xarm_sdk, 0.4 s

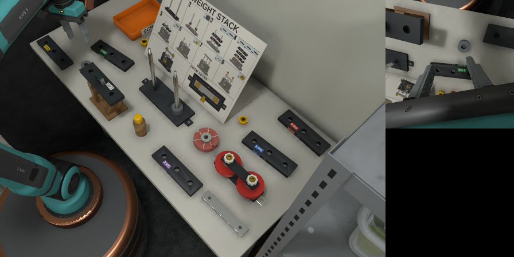R 424 28 167, -9 -17 -98, -1 99 -17, 58. Camera -195 -677 1001, 47 22 -85, 43 -91 0
arm.set_servo_cartesian([423.7, 27.7, 167.1, -170.3, -5.4, 179.6])
arm.set_gripper_position(450)

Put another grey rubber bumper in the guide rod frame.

arm.set_servo_cartesian([425.7, 51.3, 93.5, -175.5, -18.4, 211.7])
